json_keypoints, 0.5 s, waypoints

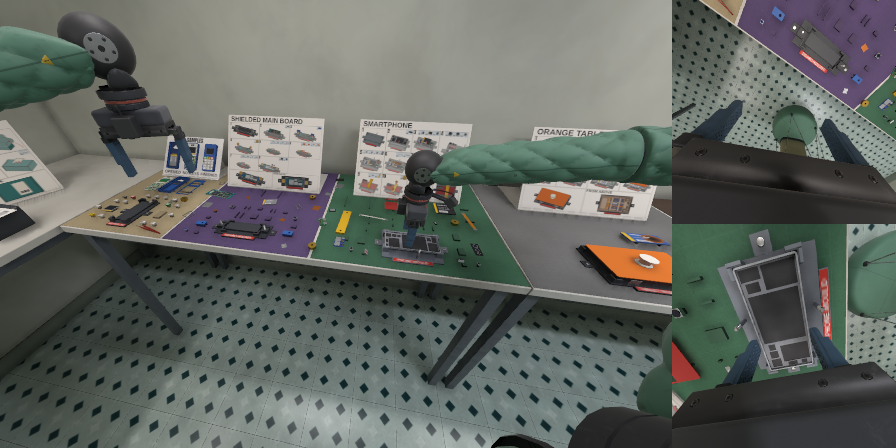R 611 -317 50, 0 -1 -100, -94 34 0, 69. L 669 284 279, 0 0 -100, 0 -100 0, 110. Base. Camera 145 -16 486, 78 -14 -61, -17 -98 0
{"right": {"points": [611.5, -315.3, 170.1, 653.2, -332.0, 50.2, 569.3, -301.3, 50.0]}, "left": {"points": [669.5, 283.4, 399.0, 669.2, 218.7, 278.8, 669.2, 348.7, 279.1]}, "base": [0.0, 0.0, 0.000]}

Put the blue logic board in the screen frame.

{"right": {"points": [646.1, -183.8, 175.2, 679.5, -196.5, 55.2, 612.2, -171.8, 55.2]}, "left": {"points": [670.4, 285.0, 398.0, 670.1, 220.2, 277.9, 670.0, 350.2, 278.1]}, "base": [0.0, -0.1, 0.000]}
